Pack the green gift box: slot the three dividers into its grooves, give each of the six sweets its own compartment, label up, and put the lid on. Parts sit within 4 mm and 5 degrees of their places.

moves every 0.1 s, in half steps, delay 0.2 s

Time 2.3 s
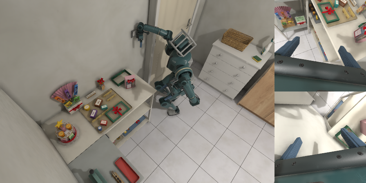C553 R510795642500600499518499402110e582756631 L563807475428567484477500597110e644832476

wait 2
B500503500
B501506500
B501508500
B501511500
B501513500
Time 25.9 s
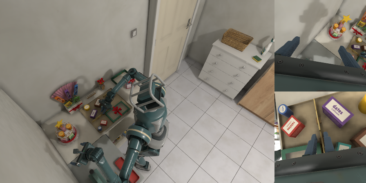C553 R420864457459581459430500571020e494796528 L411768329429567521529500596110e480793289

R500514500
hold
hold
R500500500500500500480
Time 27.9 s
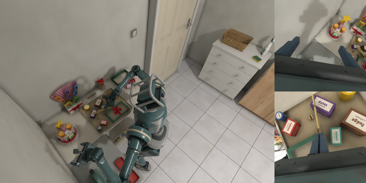C553 R429854468447582478462500592002e503791536 L411767329429567521529500596110e480793289

R530488548499540498500
R530490548500540500500
R529490551502540499500
R528490552500540497500e520490509
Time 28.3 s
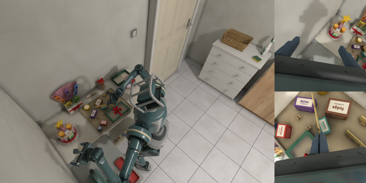C553 R435851478443582495491500600002e510792540 L411767329429567521529500596110e480793289

R525490552500540497500
R525492552499540498500
R526494554499540498500
R525494555502540499500
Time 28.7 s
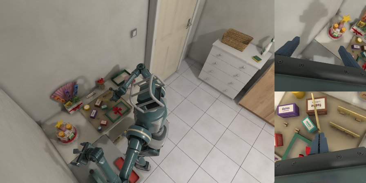C553 R441849490445583511521501598002e515791542 L411768329429567521529500596110e480793289

R520494556502540499500
R519494557499540498500
R519494557499540498500
R516496557500540500500
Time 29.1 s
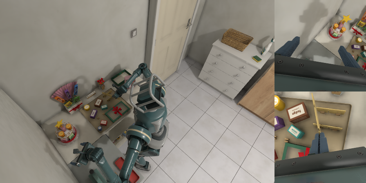C553 R445848500451583525545500589002e520791543 L411768329429567521529500596110e480793289

R516498557502540499500e508494504
R514498558500540497500e508494504
R512498558499540498500e508496504
R509500558500540500500e504498502
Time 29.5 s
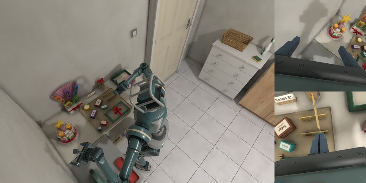C553 R449847514462584539572500569002e522790544 L411767329429567521529500596110e480792289

R509500558500540500500e504498502
R507500556500540500500e500500500
R506502557500538500500e496498498
R505502556502538499500e493500498
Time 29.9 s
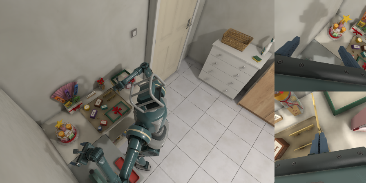C553 R450847525474584548587500548002e523790544 L411767329429567521529500596110e480793289

R503502557500540500500
R502504556500540500500
R501506554500540500500
R498506554500540500500
